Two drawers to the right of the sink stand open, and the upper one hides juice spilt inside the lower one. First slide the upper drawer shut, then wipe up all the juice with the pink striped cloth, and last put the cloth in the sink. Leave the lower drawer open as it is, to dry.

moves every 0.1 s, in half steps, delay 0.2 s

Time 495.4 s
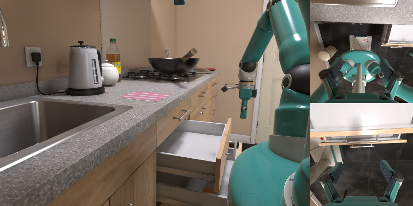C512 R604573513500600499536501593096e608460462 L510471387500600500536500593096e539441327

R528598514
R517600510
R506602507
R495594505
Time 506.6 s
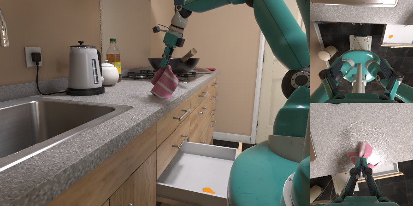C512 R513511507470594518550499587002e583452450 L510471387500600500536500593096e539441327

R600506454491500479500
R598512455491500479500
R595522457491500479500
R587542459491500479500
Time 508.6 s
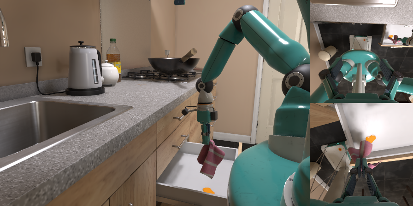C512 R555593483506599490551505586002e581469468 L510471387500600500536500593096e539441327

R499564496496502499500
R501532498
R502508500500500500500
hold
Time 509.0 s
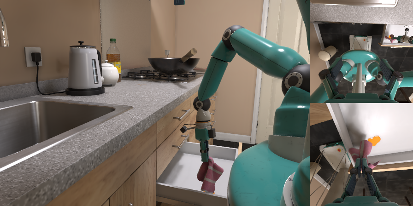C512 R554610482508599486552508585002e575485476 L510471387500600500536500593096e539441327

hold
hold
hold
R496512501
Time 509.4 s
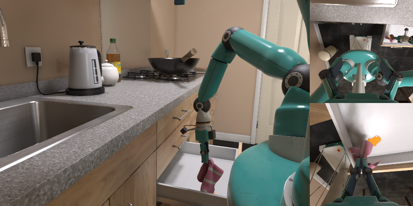C512 R554610482508599486552508585002e575487477 L510471387500600500536500593096e539441327

R493526504
R493534506
R494534508
R498532511
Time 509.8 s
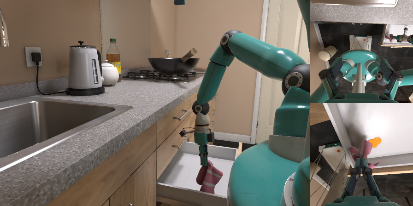C512 R553614483508599486552508585002e574489477 L510471387500600500536500593096e539441327

R503528514
R508524517502500501500
R510520518
R513516520
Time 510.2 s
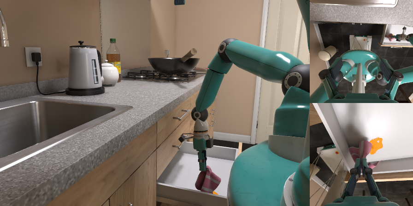C512 R553622485508599486552508585002e573497480 L510471387500600500536500593096e539441327

R515516519
R515518519500500502500
R515518519
R515516519
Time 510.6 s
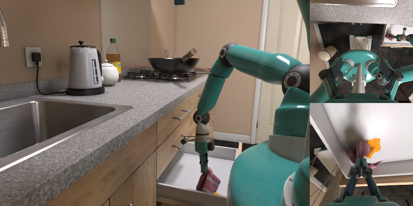C512 R556626489507599487552507585002e574501481 L510471387500600500536500593096e539441327

R515516519502500501500
R515518519
R513518520
R513516522
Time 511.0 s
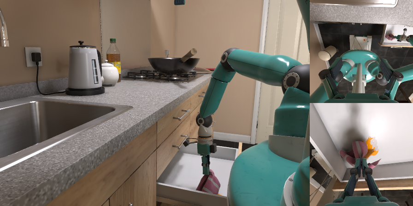C512 R559630494506599488552507585002e577506483 L510471387500600500536500593096e539441327

R515516519500500502500
R515516519
R515518519
R515518519
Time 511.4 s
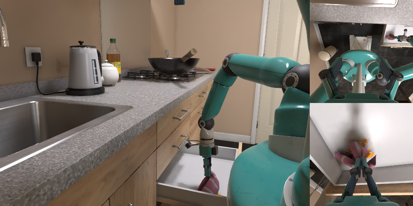C512 R562634498505599488552508585002e579510484 L510471387500600500536500593096e539441327

R515516519502500501500
R515516519
R513518520500500502500
R513518520
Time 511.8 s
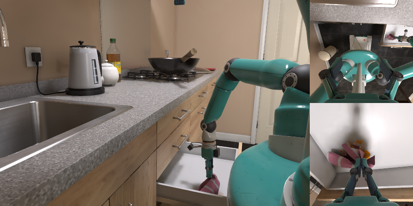C512 R565639502505599488552507585002e581515485 L510471387500600500536500593096e539441327

R515516519
R515512521502500501500
R514512524
R515508529504500501500
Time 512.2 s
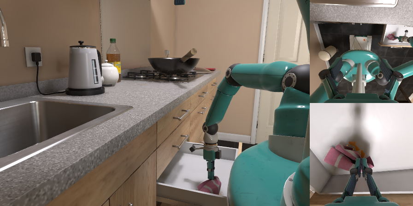C512 R568643507504599488552508585002e583521486 L510471387500600500536500593096e539441327

R516506533505500503500
R514502534507500503500
R514498534507500503500
R514496536509500502500
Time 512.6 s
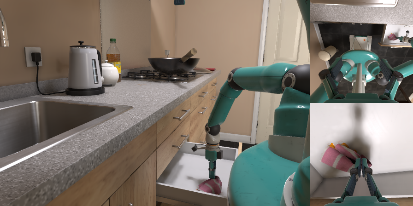C512 R571645513502600491551506586002e586524486 L510471387500600500536500593096e539441327

R515496538508500500500
R512496536506500501500
R512496536507500503500
R514496536507502503500
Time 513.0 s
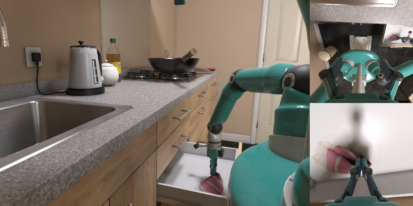C512 R574645521502600497551502586002e588526486 L510471387500600500536500593096e539441327

R514496536507500503500
R512496534507500503500
R512496532506500501500
R508498519504500501500
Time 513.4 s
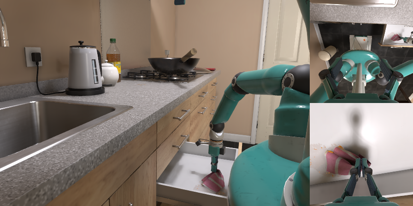C512 R577645529500600501551499586002e590529486 L510471387500600500536500593096e539441327

hold
R500498500502500500500
R500496500
hold
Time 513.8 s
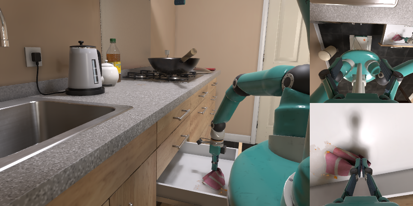C512 R579645532499600504551497586002e591531486 L510471387500600500536500593096e539441327

hold
R498476499
R495452497
R493436496
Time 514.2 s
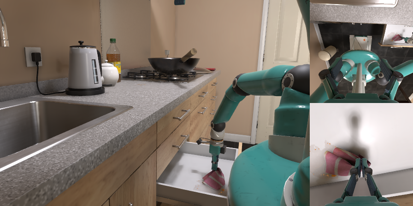C512 R578644532499600504551497586002e591530486 L510471387500600500536500593096e539441327

R492434494
R493434489
R494432483496500501500
R494424473491504498500
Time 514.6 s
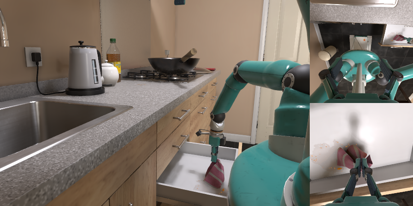C512 R577631531499600505551496586002e591517487 L510471387500600500536500593096e539441327

R493418463485508495500
R495416450483508496500
R494416440481510496500
R490422430483512496500
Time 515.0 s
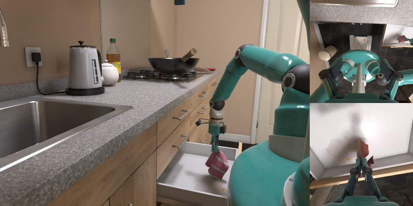C512 R575615525501600498554501584002e591502485 L510471387500600500536500593096e539441327

R482430424485512495500
R475442418490514492500
R470450415494516491500
R465456412496518493500
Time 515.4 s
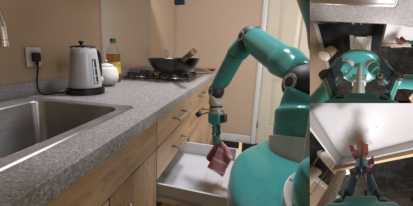C512 R572599509504599487562508578002e591485479 L510471387500600500536500593096e539441327

R465460412496518493500
R465462412496518493500
R466462414496516493500
R471468429497512495500
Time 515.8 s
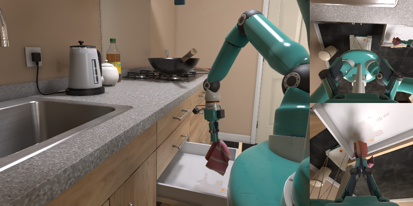C512 R565590490508598484572505570002e587473472 L510471387500600500536500593096e539441327

R480478447497510497500
R489488472
hold
hold
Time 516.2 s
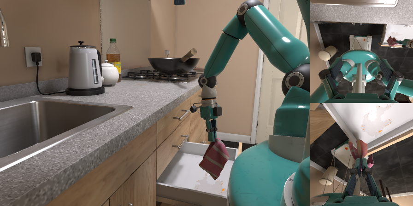C512 R559584476510598482578503563002e584465466 L510471387500600500536500593096e539441327

hold
hold
hold
hold
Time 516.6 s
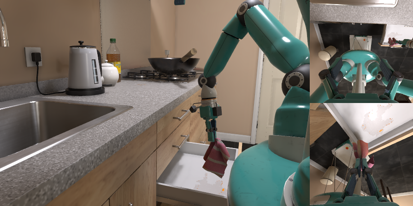C512 R559584476510598482578504563002e584465465 L510471387500600500536500593096e539441327

hold
hold
hold
hold
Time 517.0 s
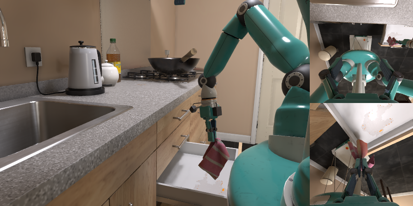C512 R559584476510598482578504563002e584465465 L510471387500600500536500593096e539441327

hold
hold
hold
hold
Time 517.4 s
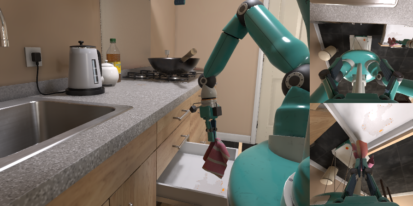C512 R559584476510598482578504563002e584465465 L510471387500600500536500593096e539441327

hold
hold
hold
hold
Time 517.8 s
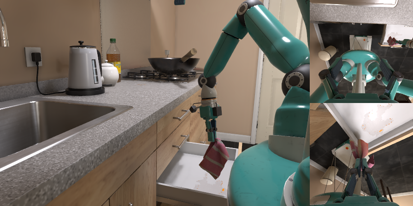C512 R559584476510598482578504563002e584465465 L510471387500600500536500593096e539441327

hold
hold
hold
hold
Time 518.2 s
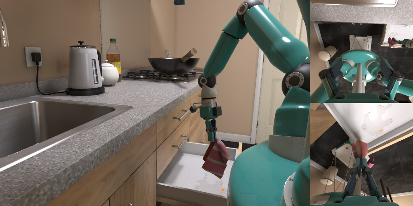C512 R559584476510598482578504563002e584465465 L510471387500600500536500593096e539441327

hold
hold
hold
hold
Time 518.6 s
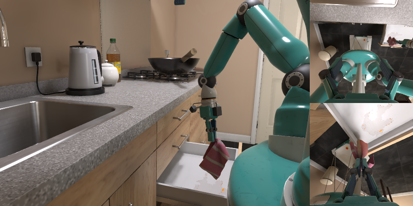C512 R559584476510598482578504563002e584465465 L510471387500600500536500593096e539441327

hold
hold
hold
hold
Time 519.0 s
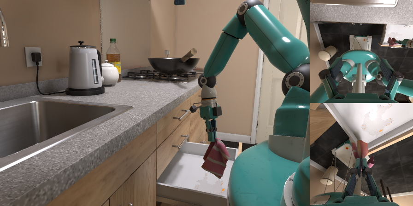C512 R559584476510598482578504563002e584465465 L510471387500600500536500593096e539441327

hold
hold
hold
hold
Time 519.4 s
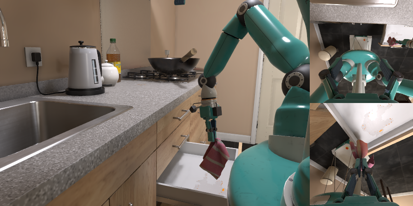C512 R559584476510598482578504563002e584465465 L510471387500600500536500593096e539441327

hold
hold
hold
hold
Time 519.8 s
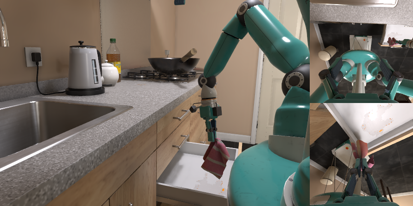C512 R559584476510598482578504563002e584465465 L510471387500600500536500593096e539441327

R509522510499492502500
R520548522497482505500
R526570531497474507500
R529578536498470509500
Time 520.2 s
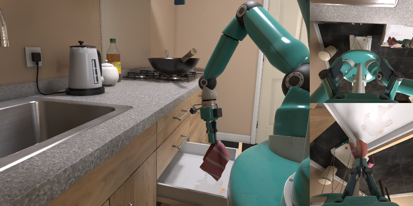C512 R560587477510598481575505566002e584467467 L510471386500600500536500593096e539441327

R531580536498470509500
R528576533498472509500
R520560522499480506500
R511544514500490502500
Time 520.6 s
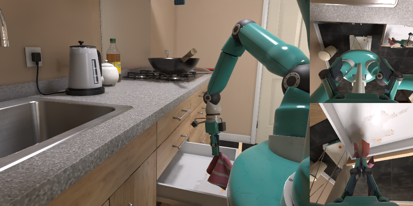C512 R566605485508598481558511580002e584480476 L510471387500600500536500593096e539441327

R506536509500496500500
R504536507
R504534509500500502500
R507530513
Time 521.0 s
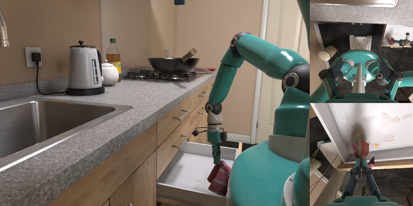C512 R569615488508598480552513584002e585491481 L510471387500600500536500593096e539441327

R512526516
R513524522502500501500
R514522525
R514520524502500501500
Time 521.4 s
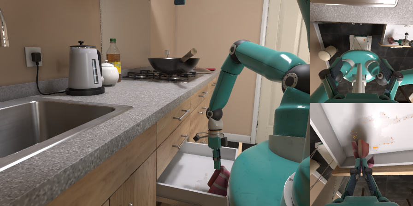C512 R571622491507598480552513584002e585498483 L510471387500600500536500593096e539441327

R516518523
R516518525502500501500
R514518525
R514520525502500501500
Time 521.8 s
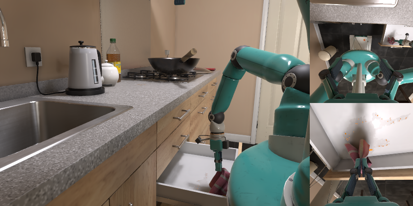C512 R574627496506598482552513585002e587503485 L510471387500600500536500593096e539441327

R516520525
R516520525502500501500
R514520524
R514518524500500502500
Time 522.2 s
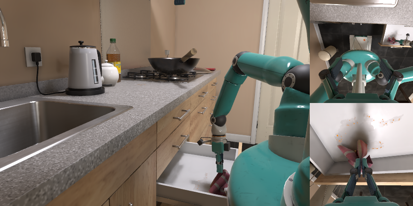C512 R577632502505598483552512585002e589509486 L510471387500600500536500593096e539441327

R514518525502500501500
R516520525502500501500
R516520523502500501500
R514520525
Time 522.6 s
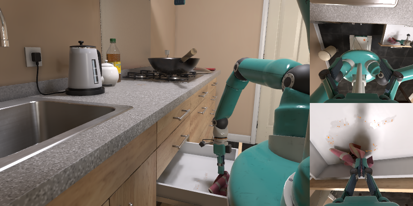C512 R580637508504599484552512585002e592515487 L510471387500600500536500593096e539441327

R515518527502500501500
R515514527
R515510529505500503500
R516506533507500503500
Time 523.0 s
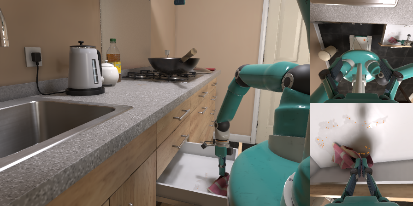C512 R583642513503599485552511585002e593521487 L510471387500600500536500593096e539441327

R514502536508500500500
R512498536508500500500
R515496538509500502500
R515496538509500502500
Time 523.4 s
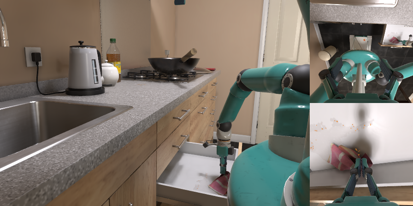C512 R587643522502600490552507585002e596526487 L510471387500600500536500593096e539441327

R514496536508500500500
R514496536508500500500
R512498536508500500500
R512498536509500502500
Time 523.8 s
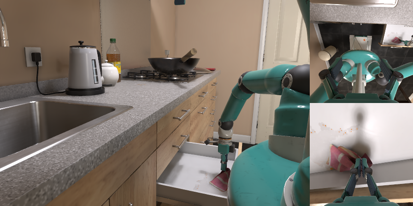C512 R590643529501600495552503586002e597528487 L510471387500600500536500593096e539441327

R514496536509500502500
R514496532506500501500
R508496519
R502498508502500500500
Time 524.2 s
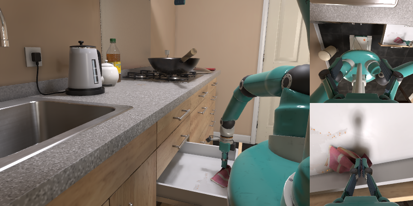C512 R592643536500600501552499586002e599532486 L510471387500600500536500593096e539441327

R500498500
hold
hold
R500498500
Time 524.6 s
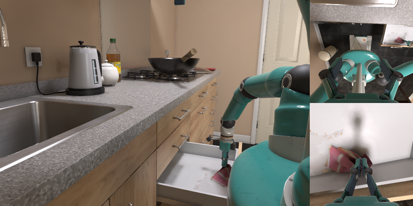C512 R593643538500600502552498586002e599533486 L510471387500600500536500593096e539441327

hold
hold
hold
R498474499
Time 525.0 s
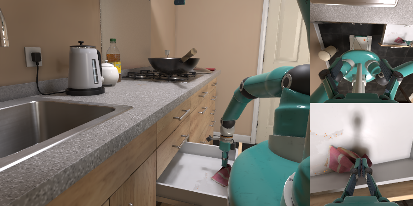C512 R593643538500600502552498586002e599533486 L510471387500600500536500593096e539441327

R493448497
R491432496
R488430491
R485428487496500501500
